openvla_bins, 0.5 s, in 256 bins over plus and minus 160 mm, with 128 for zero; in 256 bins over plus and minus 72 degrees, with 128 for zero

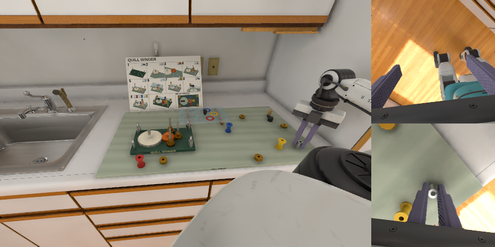R 453 80 605, 0 82 57, 69 42 -60, 17. L -314 213 48, 0 82 57, 62 -45 64, 128. Base. Head -51 35. Camera 445, 0 -82 -57

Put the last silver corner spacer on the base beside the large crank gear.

75 100 93 127 123 126 0 128 128 128 128 128 128 255 128 128 128 128 128
